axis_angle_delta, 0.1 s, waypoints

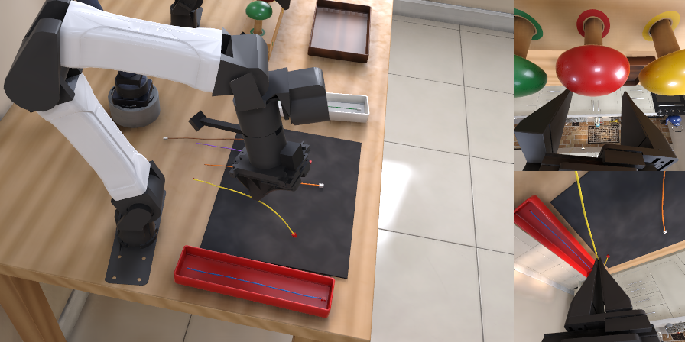R 256 -290 113, 26 -11 -96, 45 90 1, 2. L 305 307 106, 62 -5 -78, 27 95 15, 75. Camera 248 -843 794, 1 66 -75, 100 5 5

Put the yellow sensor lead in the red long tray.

right position: 0.8 -3.7 0.0; rotation: 0.00 -0.03 1.00 5.3; gripper: 0.2
left position: 0.0 0.0 0.0; rotation: 0.11 -0.09 -0.99 0.1
